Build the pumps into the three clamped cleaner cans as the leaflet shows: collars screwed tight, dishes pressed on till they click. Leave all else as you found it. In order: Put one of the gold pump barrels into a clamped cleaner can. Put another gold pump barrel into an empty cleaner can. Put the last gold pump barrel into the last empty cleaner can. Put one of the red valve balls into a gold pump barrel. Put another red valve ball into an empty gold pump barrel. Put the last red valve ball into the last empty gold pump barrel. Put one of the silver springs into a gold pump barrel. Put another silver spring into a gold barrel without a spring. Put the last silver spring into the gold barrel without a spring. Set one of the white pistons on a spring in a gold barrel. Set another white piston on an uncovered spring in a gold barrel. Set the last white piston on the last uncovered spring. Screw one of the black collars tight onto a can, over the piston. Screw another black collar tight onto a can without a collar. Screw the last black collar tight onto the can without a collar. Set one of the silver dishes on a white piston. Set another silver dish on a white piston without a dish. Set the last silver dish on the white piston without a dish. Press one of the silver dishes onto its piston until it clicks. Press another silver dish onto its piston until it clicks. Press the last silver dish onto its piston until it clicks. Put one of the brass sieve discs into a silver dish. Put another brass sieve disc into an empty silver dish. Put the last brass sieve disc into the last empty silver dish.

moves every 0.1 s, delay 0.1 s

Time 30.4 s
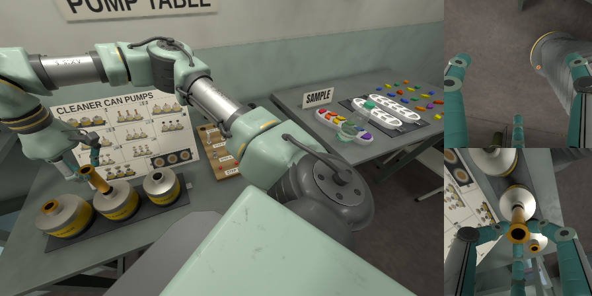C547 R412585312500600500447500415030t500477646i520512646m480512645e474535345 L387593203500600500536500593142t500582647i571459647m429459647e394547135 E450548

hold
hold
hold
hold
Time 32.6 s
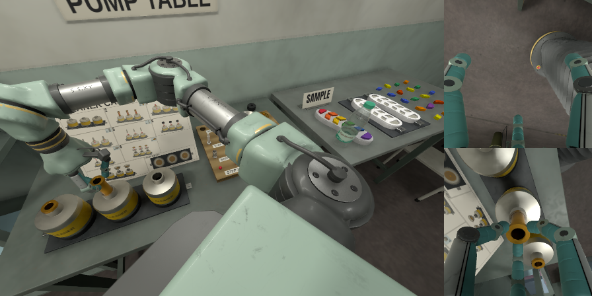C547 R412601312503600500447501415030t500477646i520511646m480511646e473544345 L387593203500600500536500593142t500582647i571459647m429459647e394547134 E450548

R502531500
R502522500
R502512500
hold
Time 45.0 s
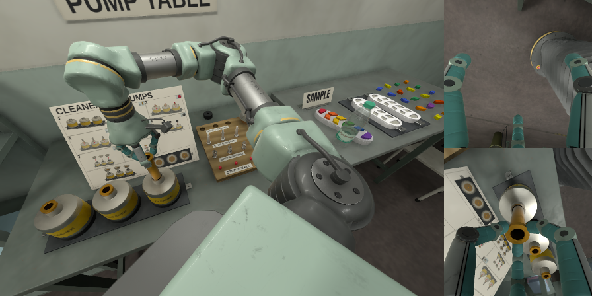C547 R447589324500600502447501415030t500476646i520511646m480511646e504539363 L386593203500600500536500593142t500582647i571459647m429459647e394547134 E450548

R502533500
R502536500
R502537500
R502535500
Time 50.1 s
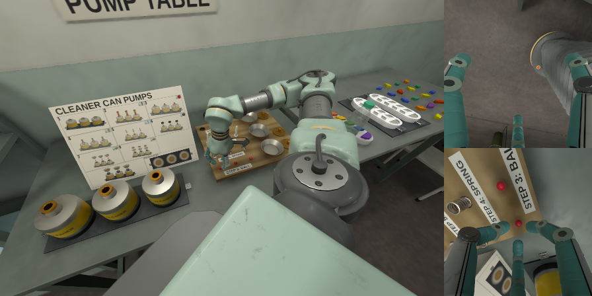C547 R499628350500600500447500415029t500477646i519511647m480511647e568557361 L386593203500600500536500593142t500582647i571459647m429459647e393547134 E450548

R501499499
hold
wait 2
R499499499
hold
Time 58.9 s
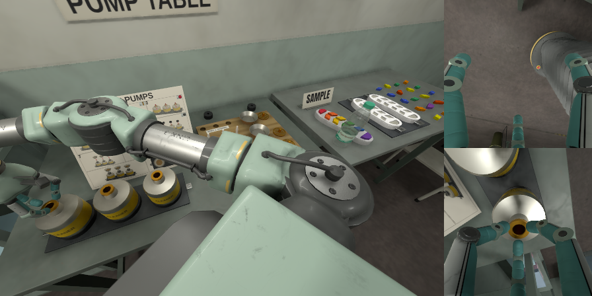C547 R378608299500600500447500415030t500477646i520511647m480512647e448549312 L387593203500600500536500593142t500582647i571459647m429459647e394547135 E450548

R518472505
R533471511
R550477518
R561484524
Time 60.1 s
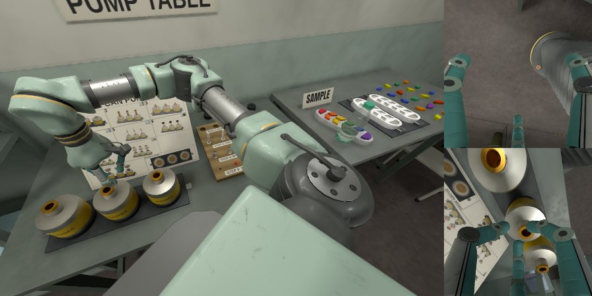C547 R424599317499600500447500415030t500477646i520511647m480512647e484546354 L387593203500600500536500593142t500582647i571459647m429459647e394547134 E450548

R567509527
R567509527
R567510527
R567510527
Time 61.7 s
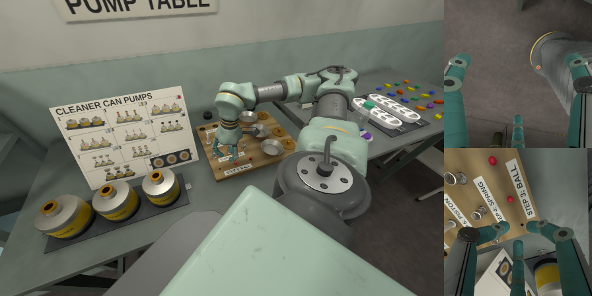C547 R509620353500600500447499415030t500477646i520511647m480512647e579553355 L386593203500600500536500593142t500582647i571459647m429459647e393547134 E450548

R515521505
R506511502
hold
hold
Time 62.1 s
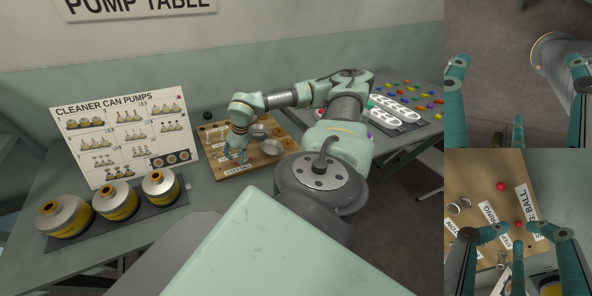C547 R516628356500600500447500415030t500477646i520511647m480512647e584553352 L386593203500600500536500593142t500582647i571459647m429459647e393547134 E450548

hold
hold
hold
R499499499
hold
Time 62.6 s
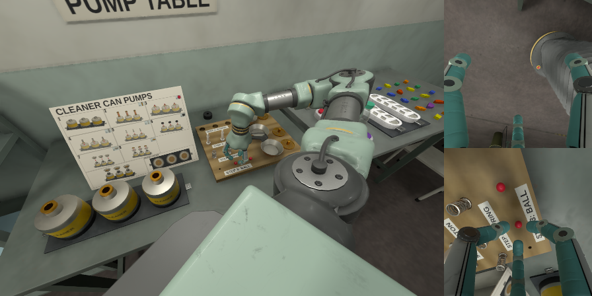C547 R516629357500600500447500415030t500477646i520511647m480512647e584553352 L386593203500600500536500593142t500582647i571459647m429459647e393547134 E450548

hold
R500499499
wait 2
R500512499t500504501i495497500m505497500
R500523499
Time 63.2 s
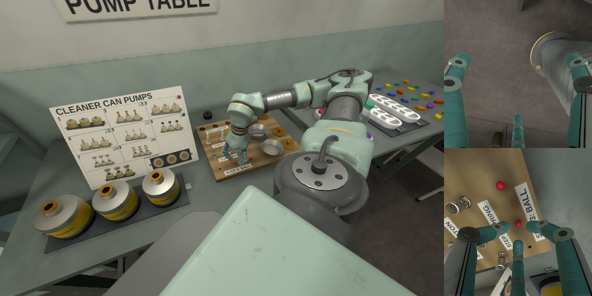C547 R516629356500600500447500415030t500477646i520511647m480512647e584553352 L386593203500600500536500593142t500582647i571459647m429459647e393547134 E450548

R500525499t500505500i495497500
R500517499t500506500i495497500m505497500
R500508499t500506500i495497500m505497500
Rt500505500i495497500m505497500
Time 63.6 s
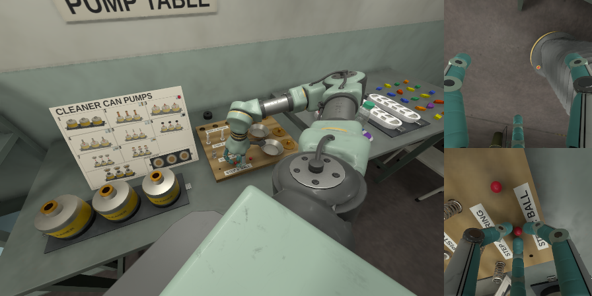C547 R516636356500600500447500415019t500482647i515508647m485509647e582554353 L386593203500600500536500593142t500582647i571459647m429459647e393547134 E450548

Rt500506500i495497500m505497500
Rt500503498i496498498m504498498
Rt500505497i493497496m507497496
hold
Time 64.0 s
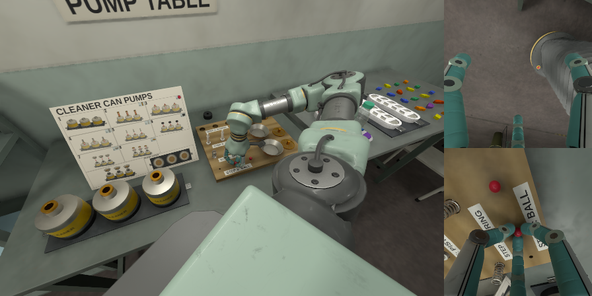C547 R515636357500600500447500415011t500486648i512506648m488507648e582554353 L386593203500600500536500593142t500582647i571459647m429459647e393547135 E450548

Ri494497497m506497497
Rm505497497
hold
hold
hold
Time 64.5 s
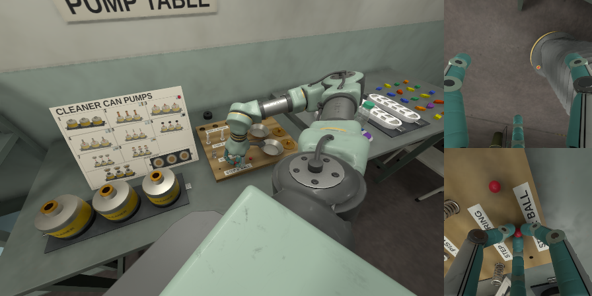C547 R515636356500600500447500415011t500486647i512507647m488507647e582555353 L386593203500600500536500593142t500582647i571459647m429459647e393547134 E450548

hold
R501499499
R501498499
R501497499
R501496500
R501496500
hold
R501498499
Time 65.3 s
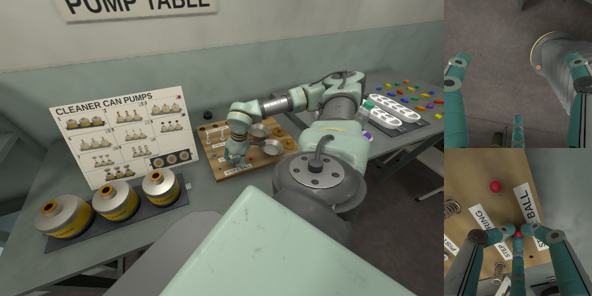C547 R515636356500600500447500415011t500486647i512507647m488507647e582554353 L386593203500600500536500593142t500582647i571459647m429459647e393547134 E450548

hold
hold
R500488499
R497477497
R486464493
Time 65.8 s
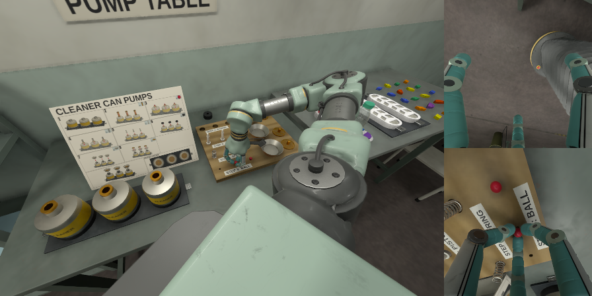C547 R515634356500600500447500415011t500486647i512507647m488507647e583554353 L386593203500600500536500593142t500582647i571459647m429459647e393547134 E450548

R473457487
R459457481
R450461478e449497528
R444467476e438495529
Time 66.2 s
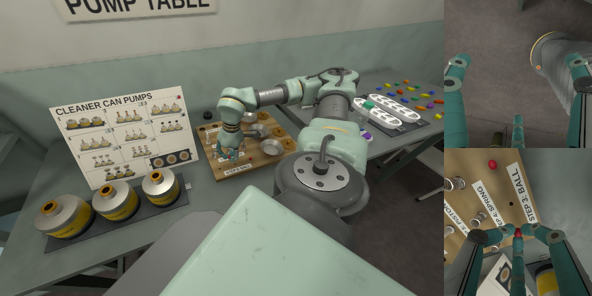C547 R506621352500600500447500415011t500486647i512507647m488507647e578554356 L386593203500600500536500593142t500582647i571459647m429459647e392547134 E450548

R442471475i495496497e432493527
R441474473e427496523
R441477473e424496518
R440479472
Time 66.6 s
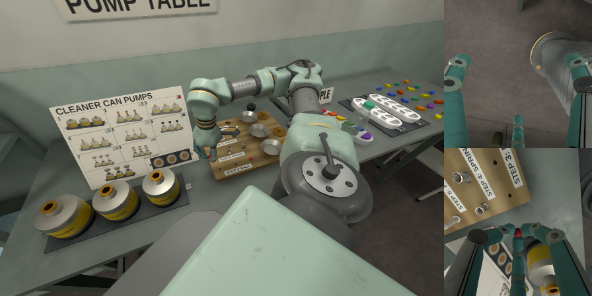C547 R487612344500600500447500415011t500486647i512506647m488507646e557552365 L386593203500600500536500593142t500582647i571459647m429459647e393547134 E450548

R440480472
R439481472
R439482473
R438483473500500500500
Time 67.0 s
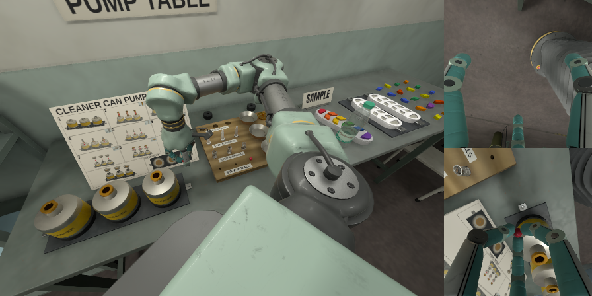C547 R467605335500600500447500415011t500486647i512506647m488507646e532550368 L386593203500600500536500593142t500582647i571459647m429459647e393547134 E450548

R438484473
R438486472
R438487472
R439490472
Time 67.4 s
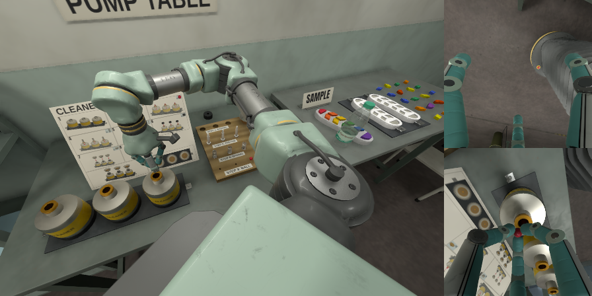C547 R446601326501600500447501415011t500486647i512506647m488507646e507547364 L386593203500600500536500593142t500582647i571459647m429459647e394547134 E450548

R439493473
R439498473
R441504474
R451514478
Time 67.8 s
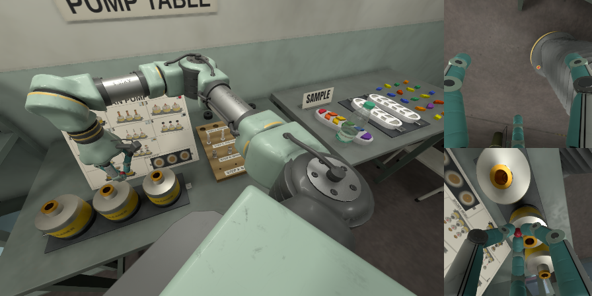C547 R425599317501600500447501415011t500486647i512506647m488507646e486545355 L387593203500600500536500593142t500582647i571459647m429459647e394547134 E450548

R463522484
R479524491
R491521496
R499513499
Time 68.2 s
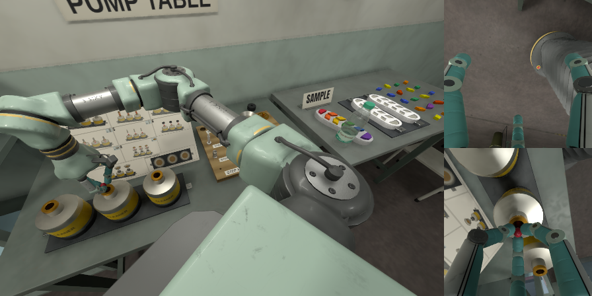C547 R413606312501600500447501415011t500486647i512506647m488507646e474549347 L387593203500600500536500593142t500582647i571459647m429459647e394547134 E450548

hold
hold
hold
hold
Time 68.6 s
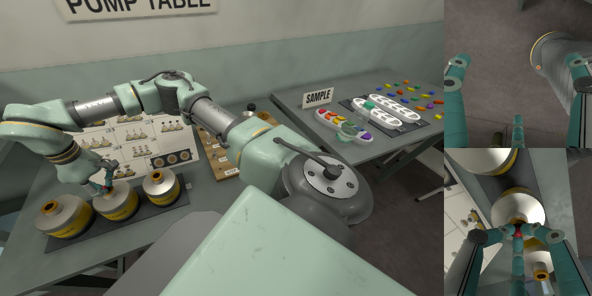C547 R412608312500600500447500415011t500486647i512506647m488507646e473551346 L387593203500600500536500593142t500582647i571459647m429459647e394547134 E450548

hold
hold
R503498502
hold
hold
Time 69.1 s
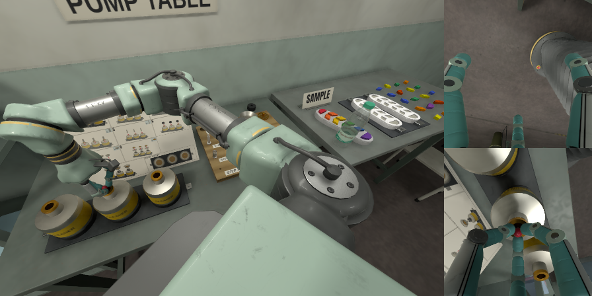C547 R412608312500600500447500415011t500486647i512506647m488507646e474551346 L387593203500600500536500593142t500582647i571459647m429459647e394547134 E450548

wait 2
Rt500502499i497498498m502498499
Rt500499500i499500500m501500500
Rt500498500i501501500m499501500
Rt500497500i503501500m498502500
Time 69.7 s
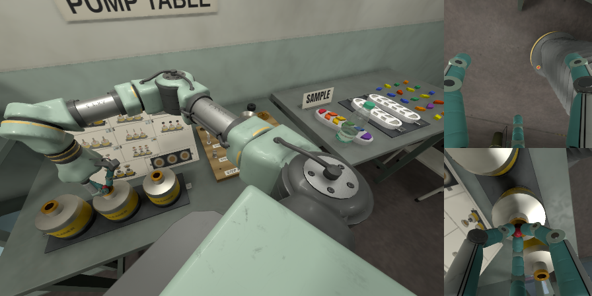C547 R412608312500600500447500415012t500486647i512507647m488507647e474551347 L387593203500600500536500593142t500582647i571459647m429459647e394547134 E450548

Rt500497500i504502500m496502500
Rt500493500i507504500m493504500
hold
hold
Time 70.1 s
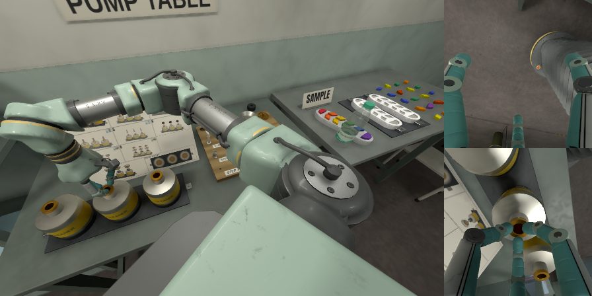C547 R412608312500600500447500415020t500481647i516508647m485509647e474551347 L387593203500600500536500593142t500582647i571459647m429459647e394547134 E450548

hold
hold
R503493500
R506483501
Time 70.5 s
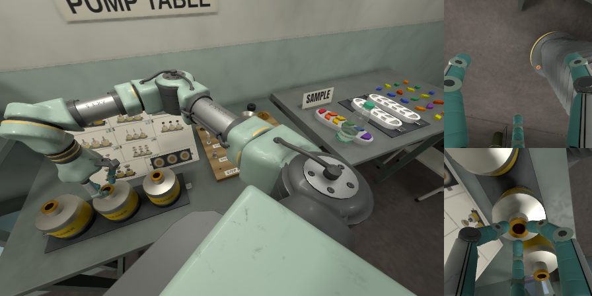C547 R412608312500600500447500415029t500477647i520511647m480511647e474551347 L387593203500600500536500593142t500582647i571459647m429459647e394547134 E450548

R516475506500499500500
R532474513
R548479520500498500500
R561487525500498500500
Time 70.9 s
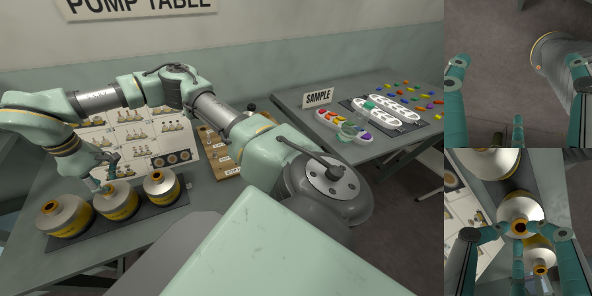C547 R416602314500600500448500415030t500477647i520511647m480511647e477547349 L387593203500600500536500593142t500582647i571459647m429459647e394547134 E450548

R567495527500498500500
R568501528500498500500
R568505528500498500500
R567508527
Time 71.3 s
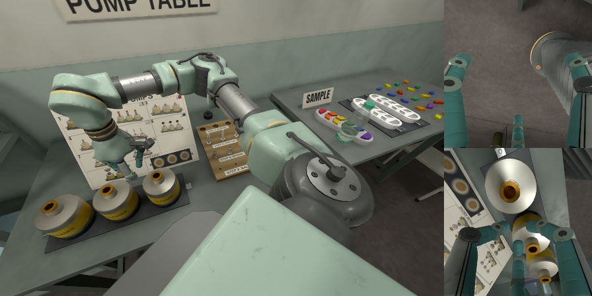C547 R436600322500600500450500414030t500477647i520511647m480511647e495546360 L387593203500600500536500593142t500582647i571459647m429459647e394547134 E450548

R567510527499498499500
R567511527499498499500
R568512527500498499500
R568513527500498500500
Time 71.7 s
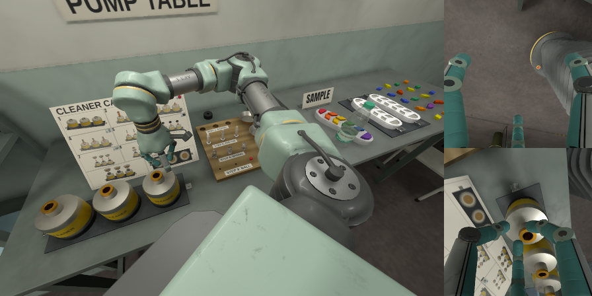C547 R458603331500600500452500412030t500477647i520511647m480511647e519548367 L386593203500600500536500593142t500582647i571459647m429459647e394547134 E450548

R567514527500498500500
R567515527500497500500
R567515527
R566515527500498499500
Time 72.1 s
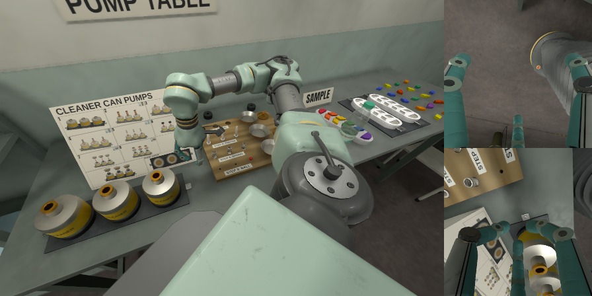C547 R480608340500600500454499411030t500477647i520511647m480511647e545551367 L386593203500600500536500593142t500582647i571459647m429459647e393547134 E450548

R566516527500498499500
R566517526
R565518526500498500500
R565520526501498500500
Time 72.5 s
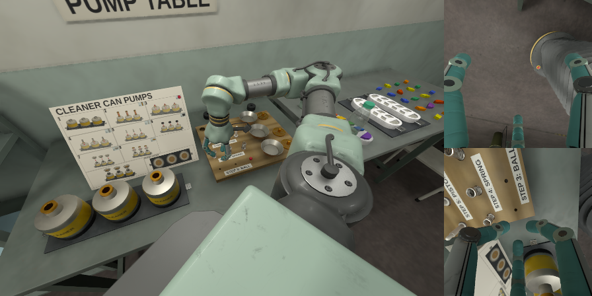C547 R501613350500600499456499410030t500477647i520511647m480511647e571552359 L386593203500600500536500593142t500582647i571459647m429459647e393547134 E450548

R563522525501498500500
R562525525501498500500
R553526521500498500500e536497470
R540525515e523499480
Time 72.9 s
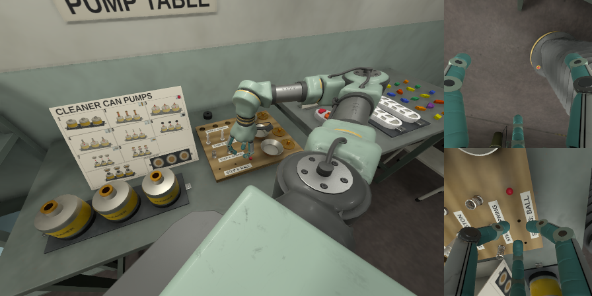C547 R522621358500600500458500409030t500477647i520511647m480511647e591551347 L386593203500600500536500593142t500582647i571459647m429459647e393547134 E450548

R524520509e511501490
R512511504e504500497
Re501500500
hold
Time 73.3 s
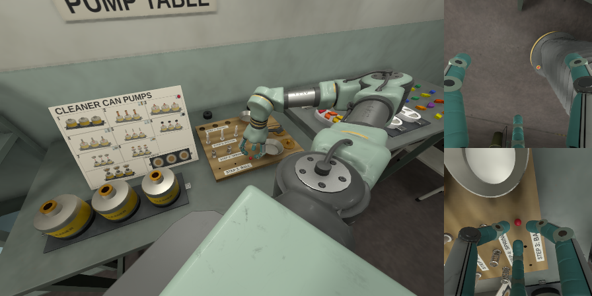C547 R532628363500600499460499409030t500477647i520511647m480511647e597550341 L386592203500600500536500593142t500582647i571459647m429459647e392547134 E450548

hold
R500499499
R500501499t500505500i495498500m504498500
R499512499m505497500
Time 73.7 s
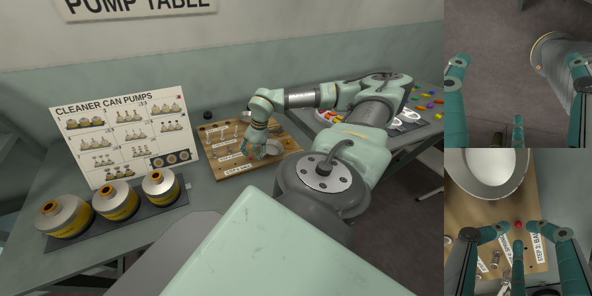C547 R533629363500600500459500409029t500477647i520511647m480511647e597550341 L386593203500600500536500593142t500582647i571459647m429459647e393547134 E450548

R498523499501500500500t500505500i495497500
R498524498t500505500i495497500m505497500
R499517498t500505500i495497500m505497500
Rt500505500i495497500m505497500
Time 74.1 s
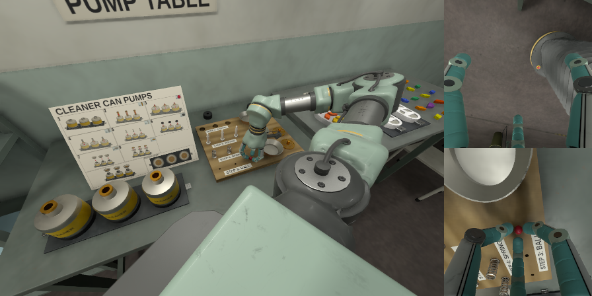C547 R532635363500600500459500409016t500484647i514508647m486508647e595551343 L386593203500600500536500593142t500582647i571459647m429459647e393547134 E450548

Rt500505500i494497500m505497500
Rt500500499i499500499
R501501500t500504498i495497497m505497497
Rt500506497i493496496m507497496
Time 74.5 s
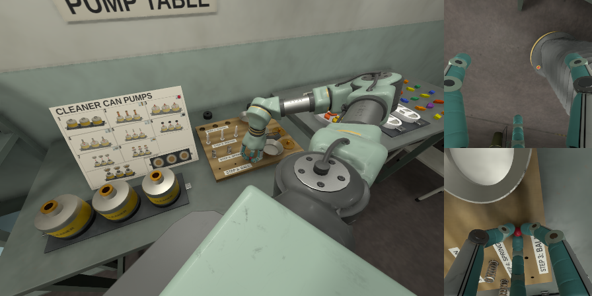C547 R532636363500600501460500409012t500485647i512507648m489506648e595551344 L386593203500600500536500593142t500582647i571459647m429459647e393547135 E450548

Rm506497496
Rm505497497
Ri494496497
hold
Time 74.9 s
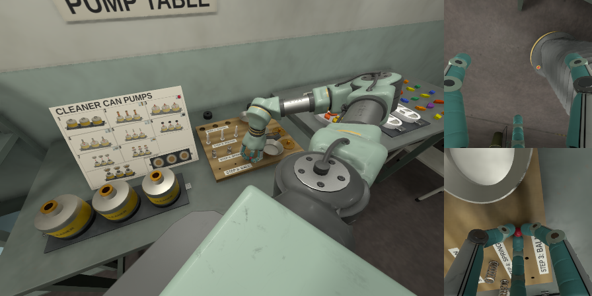C547 R532636363500600500459500409010t500486647i512507647m489506647e595551343 L386593203500600500536500593142t500582647i571459647m429459647e393547135 E450548

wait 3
R501499500
R501498500
R501497500
R501496499
hold
hold
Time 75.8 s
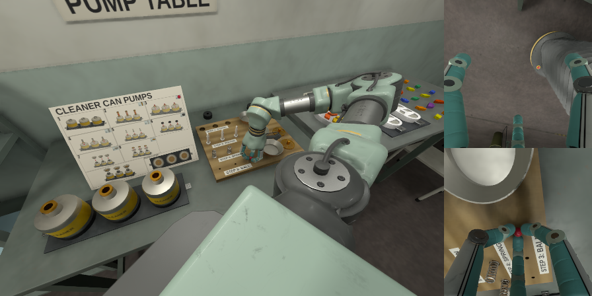C547 R532636363500600500459500409011t500486647i512507647m489506647e595551343 L386593203500600500536500593142t500582647i571459647m429459647e393547134 E450548

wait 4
R500499499
hold
hold
R498491498
R493482496
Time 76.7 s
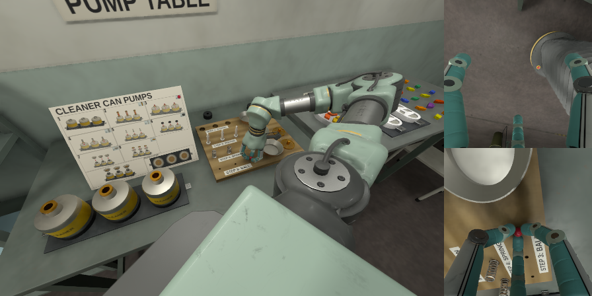C547 R532635363500600500459500409011t500486647i512507647m489506647e595551343 L386593203500600500536500593142t500582647i571459647m429459647e393547134 E450548

R480475490
R467473484
R454473478
R446473475
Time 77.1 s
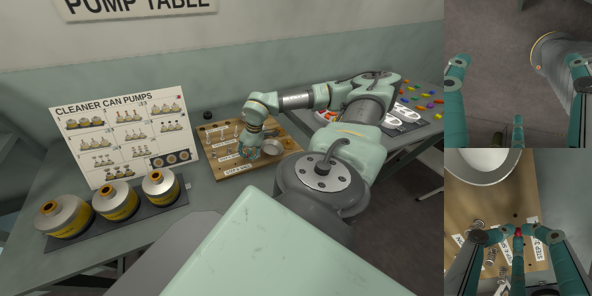C547 R527629360500600501459500409011t500486647i512507647m489506647e593551345 L386593203500600500536500593142t500582647i571459647m429459647e392547134 E450548

R442474473
R441474473e442502536
R441475473e436500534
R441475473e431496531
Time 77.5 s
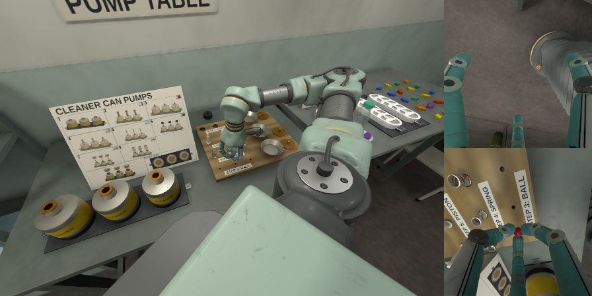C547 R508621352500600501459500409011t500486647i512507647m489506647e578553356 L386593203500600500536500593142t500582647i571459647m429459647e393547134 E450548

R441476472e427496527
R441477472e425493523
R440478472
R440478472
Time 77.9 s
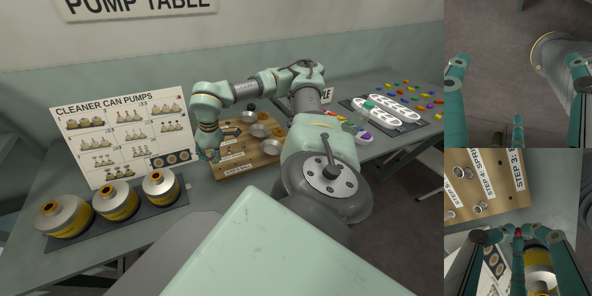C547 R488613343500600501459501409011t500486647i512507647m489506647e555551365 L386593203500600500536500593142t500582647i571459647m429459647e393547134 E450548

R440479472
R440480472
R439484472i495495497m505496497
R440487472
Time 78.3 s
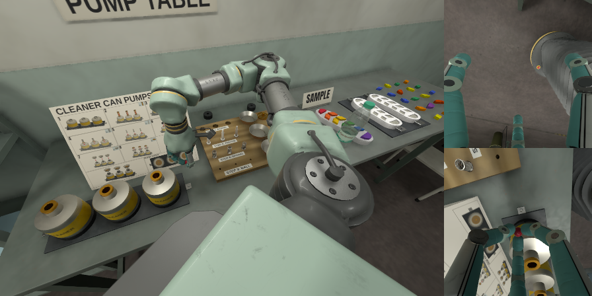C547 R468606334500600501459501409011t500486647i512507647m489506647e530548368 L386593203500600500536500593142t500582647i571459647m429459647e393547134 E450548

R448496476
R459503481
R475511488
R489514494
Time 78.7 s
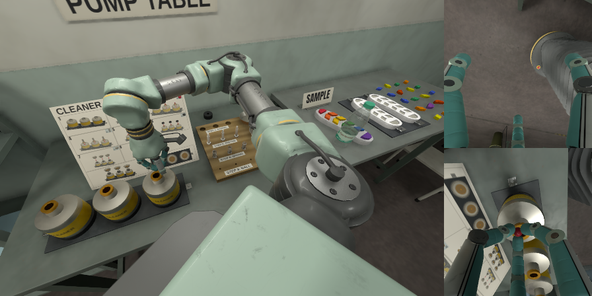C547 R450604326500600501459501409010t500486647i512506647m489506647e509548365 L386593203500600500536500593142t500582647i571459647m429459647e394547134 E450548

R498511498
hold
hold
hold
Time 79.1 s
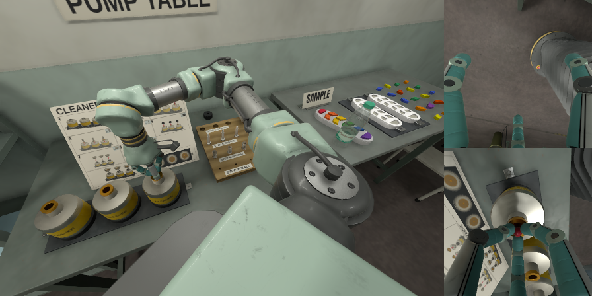C547 R447608324500600500459500409010t500486647i512506647m489506647e505550364 L387593203500600500536500593142t500582647i571459647m429459647e394547134 E450548

R501499500
hold
hold
hold
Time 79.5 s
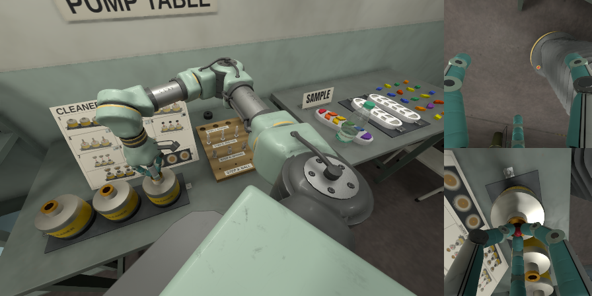C547 R447608324500600501459500409010t500486647i512506647m489506647e505550364 L386593203500600500536500593142t500582647i571459647m429459647e394547134 E450548

R503499501
hold
R502499501
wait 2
Rt500503499i497498499m502498499
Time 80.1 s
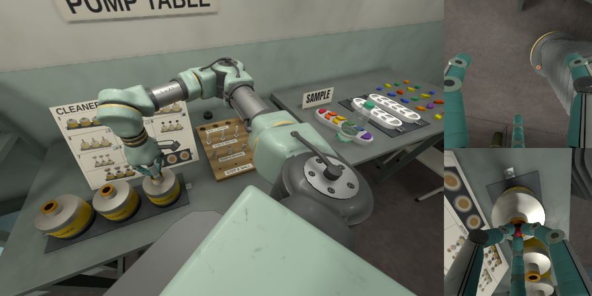C547 R447608325500600500459500409010t500486647i512506647m489506647e505550364 L386593203500600500536500593142t500582647i571459647m429459647e394547134 E450548

Rt500501500i499500500m501500500
Rt500498500i501501500m499501500
Rt500497500i503501500m498501500
Rt500496499i504502499m496502499
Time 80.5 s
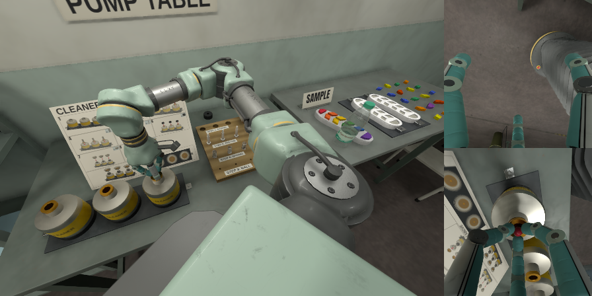C547 R447608325500600501459500409013t500485647i513507647m488507647e505550364 L386593203500600500536500593142t500582647i571459647m429459647e394547134 E450548

Rt500493500i507504500m493504500
Rt500490500i509506500m489506500
Rm491505500
hold
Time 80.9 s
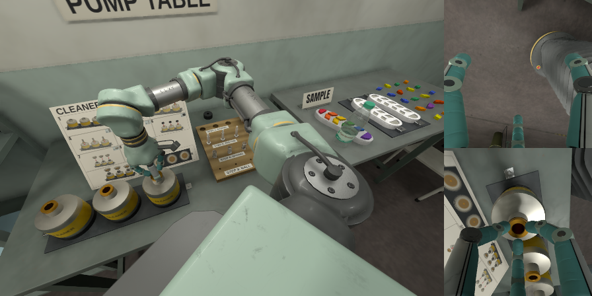C547 R447608325500600501459500409030t500476647i520511647m480511647e505550364 L386593203500600500536500593142t500582647i571459647m429459647e394547134 E450548

hold
Rt500499499
hold
R503495501
